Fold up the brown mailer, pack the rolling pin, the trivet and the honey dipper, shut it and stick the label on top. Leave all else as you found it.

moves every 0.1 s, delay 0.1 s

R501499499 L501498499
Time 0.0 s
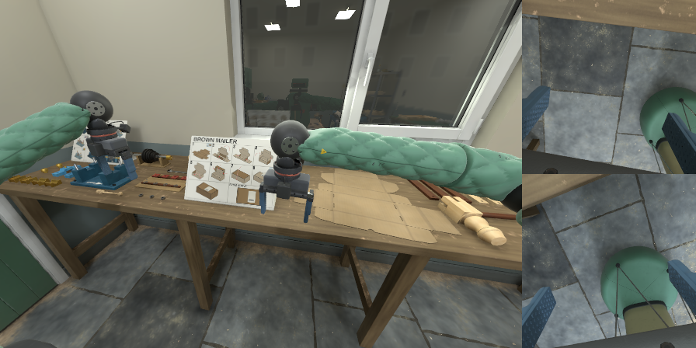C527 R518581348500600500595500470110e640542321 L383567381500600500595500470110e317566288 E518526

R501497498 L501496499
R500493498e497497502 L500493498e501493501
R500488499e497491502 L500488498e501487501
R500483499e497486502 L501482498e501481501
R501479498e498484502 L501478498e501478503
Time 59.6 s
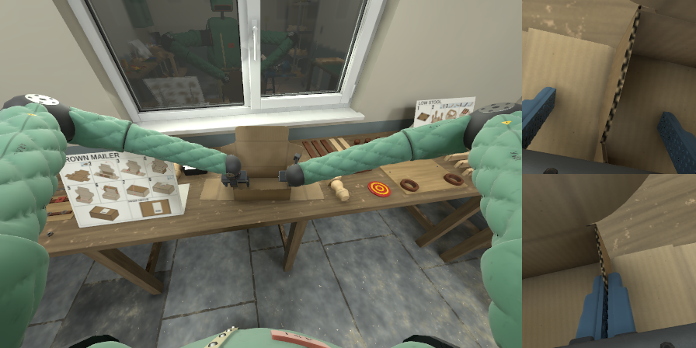C543 R535652408500572570600500500002e641549343 L471664404500593538600500500100e369546347 E500543

L499504499503499500460
L499504498503500500460
L500504498502500500460
L499504499502499500460e504504503
hold
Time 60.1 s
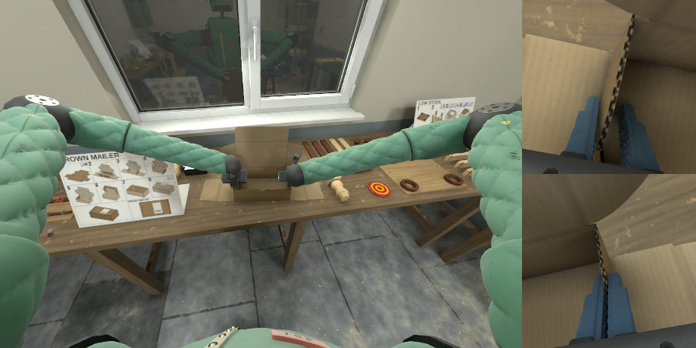C543 R535652408499572569600500501002e641549343 L471664404500592539600500501011e369547347 E500543

hold
hold
hold
R501502500499500500532
hold
hold
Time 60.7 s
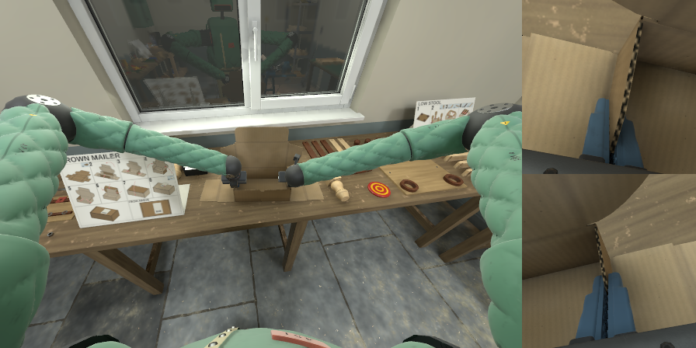C543 R535653408500573569600500501012e641550344 L470664404499592539600500502003e370547347 E500543

hold
hold
hold
R503487491
R508466476e516483488
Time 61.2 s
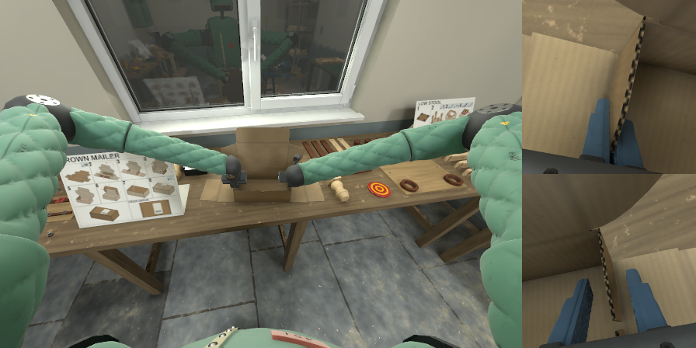C543 R535653407500573568600500501034e641550343 L471664404500592539600500501002e370547346 E500543

R522460469495499500500e527472477
R541470472484498499500e535465467
R554488483475497499466e538479462
R559503494471497499500e533493466
R561516503470497499500e519499479
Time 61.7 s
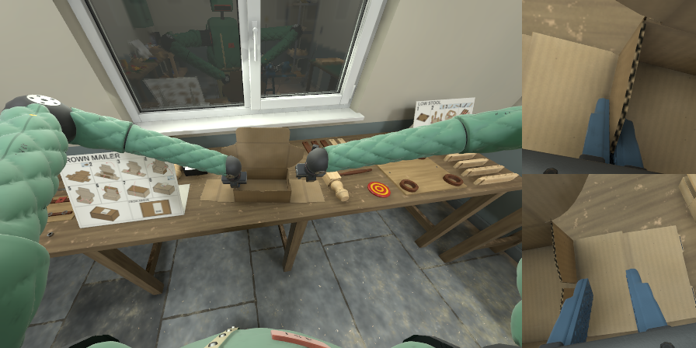C543 R554640396499588547600499504034e658537328 L471665404500592539600500501002e370547347 E500543

R558524511470497498500e510514491
R549532513473497499500e502525502 L498504500
R537543510479498499500e491527513
R523541506487499499500e487522517
R508530501e489518513
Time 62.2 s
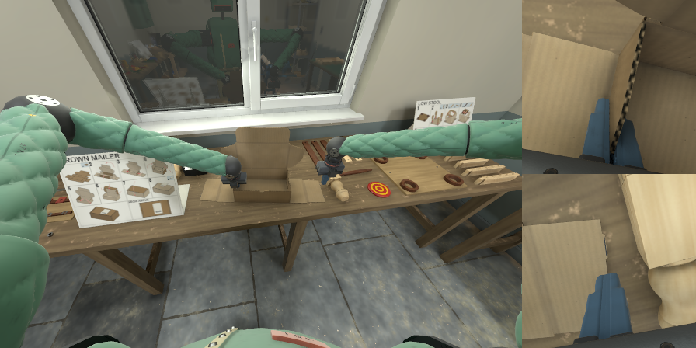C543 R580658401499600502600500509000e663543322 L470664404500592539600500501002e369546347 E500543

R501517500
R500513498
R499504500
hold
hold
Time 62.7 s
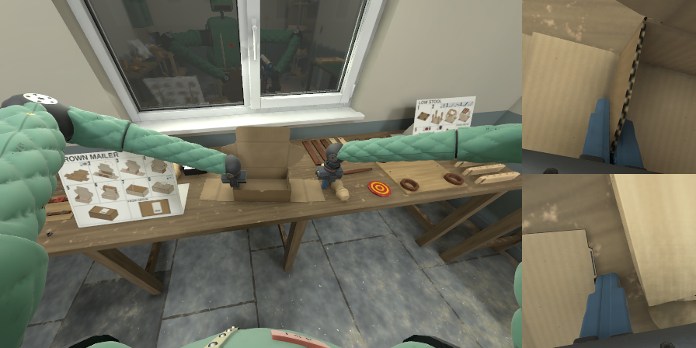C543 R581665401500600500600500509000e662547325 L470663404500592539600500501002e369546346 E500543

R495501495500501500500
R491500491501502500500
R491498491508502500500
R493494496514501501500
R492484497510502507500
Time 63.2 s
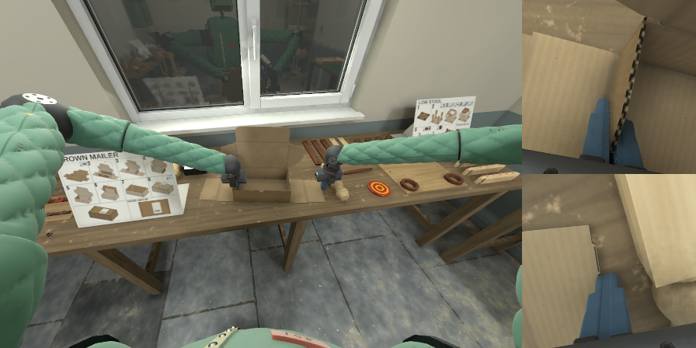C543 R580665399501600508600499507000e662547324 L470663404500592539600500500003e368546346 E500543

R489475498503503514500e513501484
R485473498500503517500e511501487
R481476499499503517500
R477480499499503517500
R475486500499503517510
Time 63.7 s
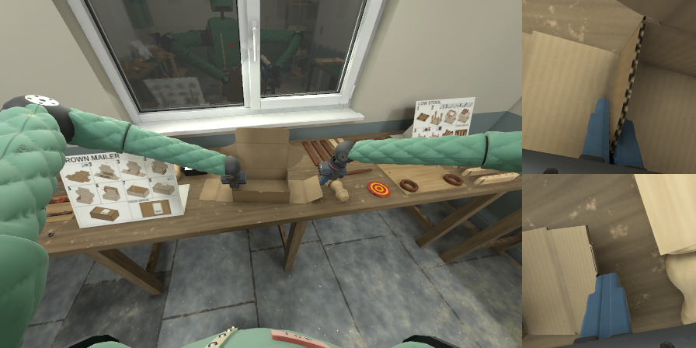C543 R574654399478597513597522501000e670547314 L470664405500592539600500501003e368547347 E500543

R471491503500501514509
R470494507501500512536
R474493507502501514500e496512506
R481491504503502516540
R483492502504502517539
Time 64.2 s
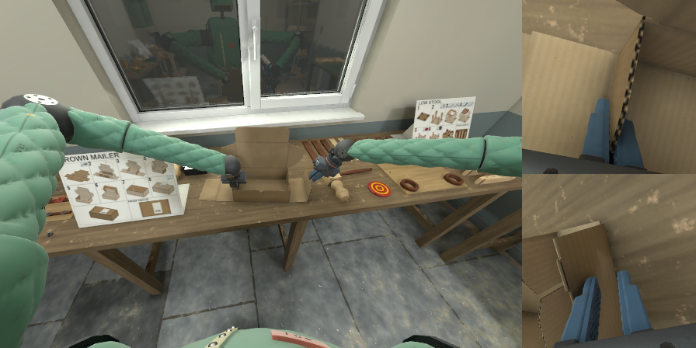C543 R561649402454587515588547498029e672551313 L470663404500592539600500501003e369546346 E500543

R482496501504502518522
R480498502505504517500
R477498503507506515500
R471496503508507511500e493510509
R469494503508508506496e487494519
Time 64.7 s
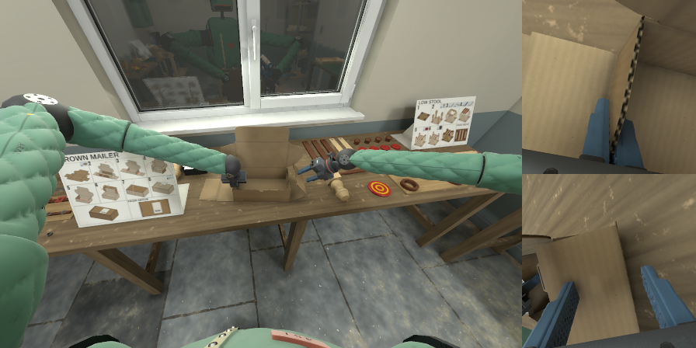C543 R550647404432568527570571499062e674562308 L470663404500592539600500501003e368546346 E500543

R471492501507506499500
R478494499505504493500e485485522
R481495498504503489497e487503517
R482497498503504486500
R481497499502503484500
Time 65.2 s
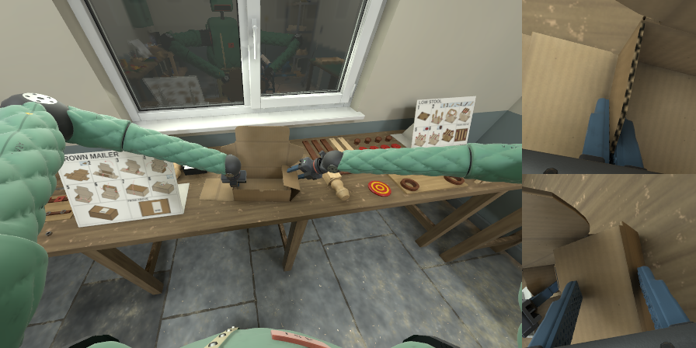C543 R538644404441570540576565500055e669556317 L470663404500592539600500501003e369546346 E500543

R482500500502502483500
R484502500501501482500
R489505499500500482500
R493507499499500482495e470487530
R498511499499501481500
